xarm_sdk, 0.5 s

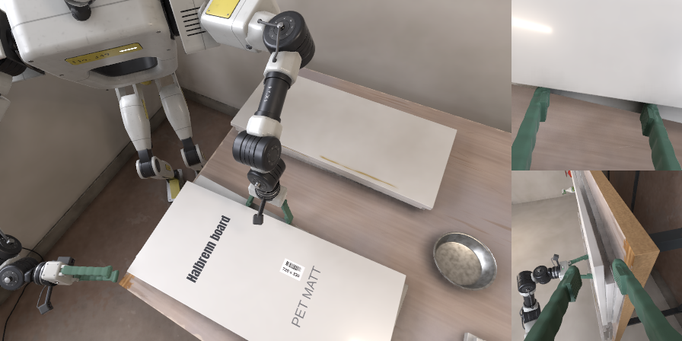R 718 -155 54, 27 95 -14, -3 -13 -99, 44. L 665 347 51, -1 0 -100, -67 -74 0, 124. Camera 1017 261 926, -50 8 -86, 27 96 -6
right.set_servo_cartesian([717.5, -154.8, 54.0, -97.9, -0.4, -15.7])
right.set_gripper_position(304)
left.set_servo_cartesian([664.5, 347.2, 51.4, 179.8, 0.4, -42.0])
left.set_gripper_position(850)

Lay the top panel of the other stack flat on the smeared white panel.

right.set_servo_cartesian([720.8, -154.8, 47.7, -98.0, -0.4, -15.8])
left.set_servo_cartesian([680.0, 331.0, 52.0, 180.1, -0.6, -41.6])
